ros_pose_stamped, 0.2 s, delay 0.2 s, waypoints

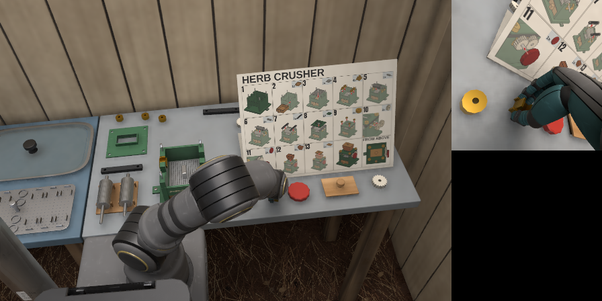R 294 -288 14, 0 0 -100, 93 -37 0, 17, tips 12 22 105, 18 50 106, 3 52 105. Base. Camera -371 -164 956, 66 0 -75, -6 -100 -5
pose: {position: {x: 0.2942, y: -0.2878, z: 0.0135}, orientation: {x: 0.829, y: 0.559, z: 0.001, w: 0.000}}
gripper: {position: 0.0168}
thumb: {thumb_x: 0.0124, thumb_y: 0.0220, thumb_z: 0.1050}
index: {index_x: 0.0175, index_y: 0.0504, index_z: 0.1060}
middle: {middle_x: 0.0033, middle_y: 0.0524, middle_z: 0.1052}
base: {forward: 0.0000, left: 0.0000, turn_left: 0.000}

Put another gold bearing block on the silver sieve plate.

pose: {position: {x: 0.3002, y: -0.2732, z: 0.0535}, orientation: {x: 0.855, y: 0.519, z: 0.002, w: 0.001}}
gripper: {position: 0.0018}
thumb: {thumb_x: 0.0136, thumb_y: 0.0387, thumb_z: 0.1002}
index: {index_x: 0.0170, index_y: 0.0393, index_z: 0.1020}
middle: {middle_x: 0.0033, middle_y: 0.0490, middle_z: 0.1038}
base: {forward: 0.0002, left: 0.0007, turn_left: 0.000}
